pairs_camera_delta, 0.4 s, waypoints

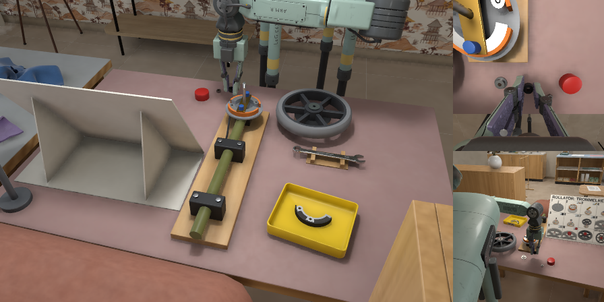R 14 -188 1118, 2 75 66, -97 -16 21, 16. Base. Camera 1459, -3 -75 -66

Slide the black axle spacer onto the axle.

position x=+7 y=-39 z=-80 rotation rx=-0.2 ry=+0.2 rz=+0.0 grip=-16 | base forward=+0 left=+0 turn_left=+0.0
